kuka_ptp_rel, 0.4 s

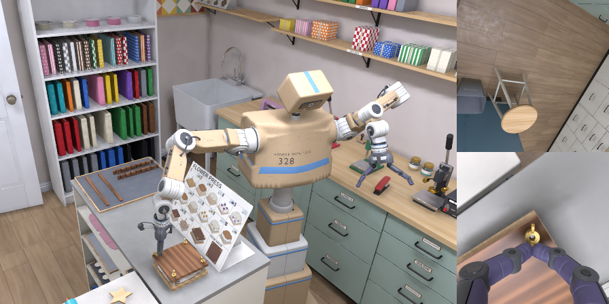R joints -38 113 1 74 -59 25 -73, 266 -667 945, -5 -4 -100, -95 30 4, 0, tips 0 -8 145, 0 6 146. L joints 147 22 -115 113 -71 22 37, 420 205 1192, 42 7 -91, 68 63 37, 126, tips 0 101 127, 0 -100 130. Torso joints 546. Base. Camera 1432 -863 2031, -82 32 -48, 34 94 5

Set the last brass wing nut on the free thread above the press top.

R: PTP_REL {A1 -12.73, A2 1.14, A3 11.28, A4 -12.21, A5 -4.18, A6 6.93, A7 40.13}
L: PTP_REL {A1 0.03, A2 0.04, A3 0.02, A4 0.08, A5 -0.01, A6 0.00, A7 0.04}
